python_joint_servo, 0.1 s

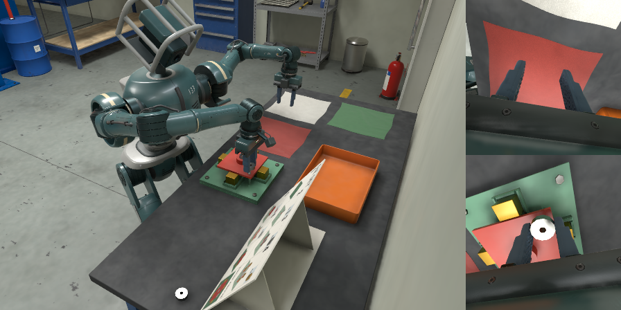R joints 110 0 -100 86 -70 83 67, 404 82 103, 2 -1 -100, 27 -96 1, 31. L joints 84 126 -71 123 -75 99 -72, 182 506 112, 3 -7 -100, 94 34 0, 50. Torso joints 313. Base. Camera 1071 -571 819, -61 53 -58, 66 75 -1
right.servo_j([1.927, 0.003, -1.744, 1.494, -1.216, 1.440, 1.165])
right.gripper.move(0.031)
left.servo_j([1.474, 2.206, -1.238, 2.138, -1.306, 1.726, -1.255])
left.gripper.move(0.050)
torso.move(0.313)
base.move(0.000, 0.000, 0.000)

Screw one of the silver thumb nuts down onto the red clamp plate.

right.servo_j([1.883, 0.014, -1.695, 1.496, -1.258, 1.478, 0.689])
right.gripper.move(0.000)
